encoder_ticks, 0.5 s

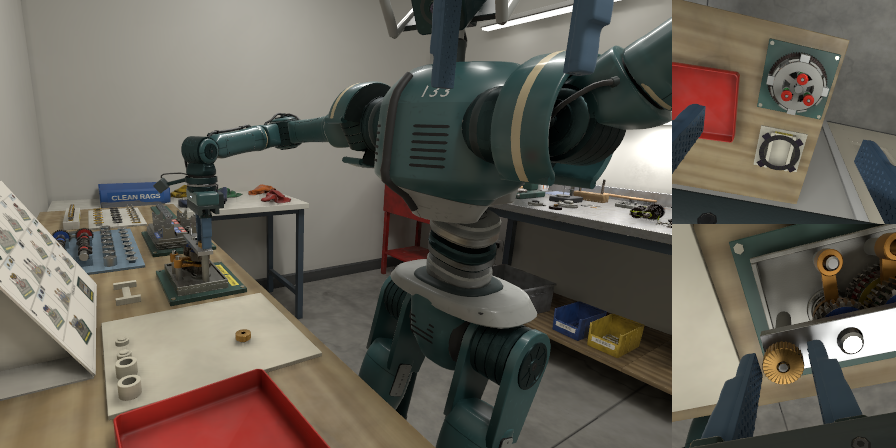R joints 61 83 -71 114 83 -82 -150, 366 -401 122, 0 0 -100, 1 -100 0, 35. L joints 5 125 29 118 -43 98 -141, 289 300 433, 0 0 -100, 0 100 0, 110. Torso joints 478. Base. Camera 564 515 379, -50 -83 -23, -86 51 3
2740,2996,1238,3345,2992,1114,339,35,2103,3475,2375,3387,1562,3166,446,110,478,0,0,2048

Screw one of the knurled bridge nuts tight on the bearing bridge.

2733,2995,1246,3345,2991,1113,207,0,2103,3475,2376,3387,1562,3166,446,110,478,0,0,2048
